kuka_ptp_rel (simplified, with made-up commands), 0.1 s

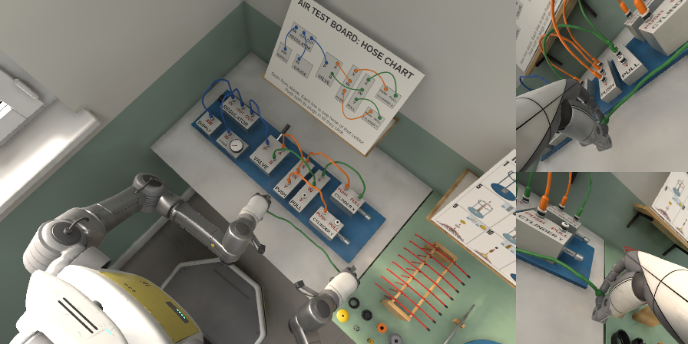R joints 1 59 -50 122 -16 -66 91, 474 -341 781, 20 -4 -98, 94 -27 21, 0, tips 18 41 122, 18 65 124, 7 48 69, -11 46 62. L joints 32 19 -79 106 -12 -103 82, 494 21 775, 12 24 -96, -99 -5 -13, 0, tips 18 -41 122, 18 -66 123, 7 -48 68, -11 -46 61. Torso joints 756. Base. Camera 329 -218 2036, 20 24 -95, 61 -79 -7

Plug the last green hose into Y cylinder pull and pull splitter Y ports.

R: PTP_REL {A1 -0.63, A2 -0.48, A3 0.87, A4 -0.36, A5 -0.68, A6 1.07, A7 1.38}
L: PTP_REL {A1 -0.91, A2 0.75, A3 0.71, A4 0.95, A5 -1.67, A6 1.81, A7 2.09}
L: SET_ring({ring_x 0.0, ring_y 0.1, ring_z 1.0})
